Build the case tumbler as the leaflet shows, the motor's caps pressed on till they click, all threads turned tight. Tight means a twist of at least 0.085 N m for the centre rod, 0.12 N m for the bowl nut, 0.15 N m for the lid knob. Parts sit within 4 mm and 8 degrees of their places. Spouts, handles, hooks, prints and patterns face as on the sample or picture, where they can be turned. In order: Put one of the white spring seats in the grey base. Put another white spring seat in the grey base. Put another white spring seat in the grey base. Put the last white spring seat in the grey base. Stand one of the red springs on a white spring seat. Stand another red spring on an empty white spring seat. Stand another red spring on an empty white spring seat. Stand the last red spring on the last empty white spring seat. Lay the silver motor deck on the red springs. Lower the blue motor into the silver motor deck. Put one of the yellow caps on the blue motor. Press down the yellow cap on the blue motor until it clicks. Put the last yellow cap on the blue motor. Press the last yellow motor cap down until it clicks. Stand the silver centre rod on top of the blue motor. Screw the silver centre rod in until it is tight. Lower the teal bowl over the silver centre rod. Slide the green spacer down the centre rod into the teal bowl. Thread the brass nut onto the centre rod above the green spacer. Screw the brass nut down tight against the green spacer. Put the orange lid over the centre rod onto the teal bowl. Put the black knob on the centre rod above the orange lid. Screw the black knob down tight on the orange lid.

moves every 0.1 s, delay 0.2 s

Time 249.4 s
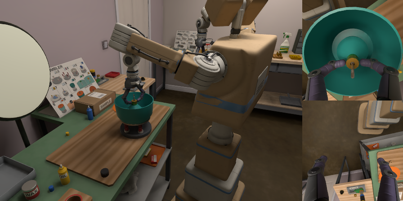C526 R580583572500600500439500421126t500426646i500574647e634500566 L476614475500600500434500425031t500525630i500477631e476525424

L501498499500445500500e500503503
L501499499500446500500e500501502
L500499499500446500500
L500499499501445500500e499503501
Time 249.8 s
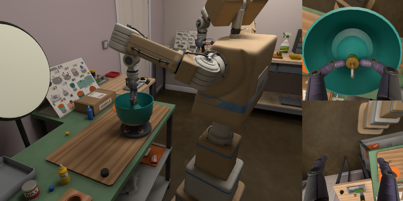C526 R580583572500600500439500421126t500426646i500574647e634499566 L476614475500600500510500401032t500525630i500476631e476525424

L501500498501449500500t500494500i500505500e501499500
L501499498500468500500
Li500505500
Lt500501499i500502498
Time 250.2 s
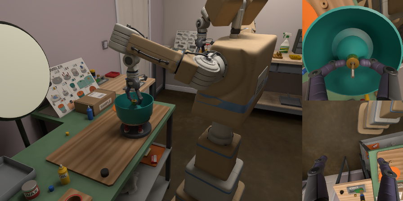C526 R580583572500600500438500421126t500426646i500574647e635500566 L476614475500600500571500430026t500521630i500479631e476525424

Lt500499498i500505497
Lt500498498i500506497
Lt500496499
L501498498501501500500
L501498498501504500500
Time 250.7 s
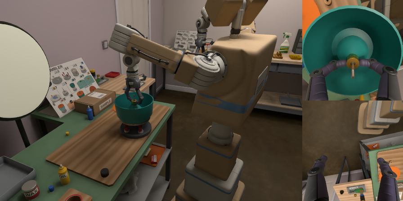C526 R580583572500600500439500421126t500426646i500574647e634500566 L476614475500600500572500431025t500522630i500480630e476525424

L501499499500522500500
L501499499500541500500
L501498499500550500500e505491504
L500499498500551500500
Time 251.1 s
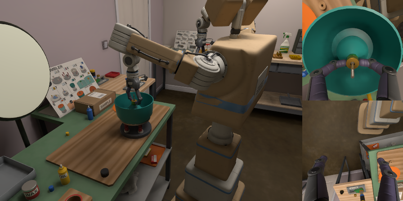C526 R580583572500600500439500421126t500426646i500574647e635500566 L476614475500600500546500411025t500521630i500480631e476524424

L501499498500552500500
L501499499500551500500
L501499499500552500500e506491505
L501498498500552500500
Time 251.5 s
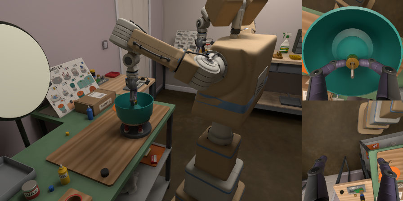C526 R580583572500600500439500421126t500426646i500574647e635500566 L476614475500600500472500404025t500521630i500480631e478521425

L500498498500552501500e501499502
L500499498500552500500
L500499498500551500500e499502501
L501499498500552500500
